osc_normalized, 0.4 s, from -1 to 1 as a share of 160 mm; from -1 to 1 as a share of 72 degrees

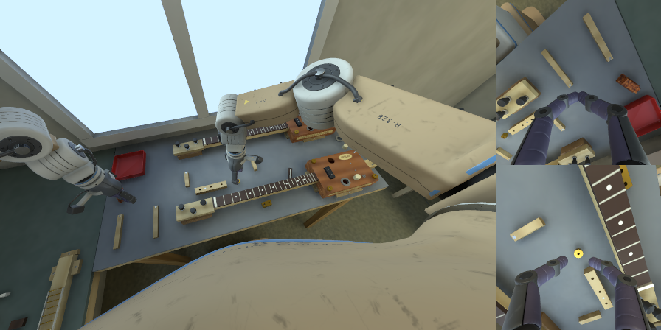R 403 -60 66, -1 -1 -100, -88 47 1, 32, tips 0 -25 146, 0 24 146. L 368 312 126, 0 0 -100, 52 85 0, 0, tips 0 6 145, 0 -5 146. Base. Head -14 57. Camera 84 -15 642, 52 -13 -84, -25 -97 0

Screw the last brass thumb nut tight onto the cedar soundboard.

[0.017, 0.040, -0.063, 0.002, -0.003, 0.044, 0.49, 0.000, 0.000, 0.000, 0.000, 0.000, 0.000, -0.001, -0.002, 0.001, 0.000, 0.000, 0.000, 1.00, 0.000, 0.058, 0.024, 0.000, -0.078, 0.040, 0.000, 0.000, 0.000, 0.000, 0.000]
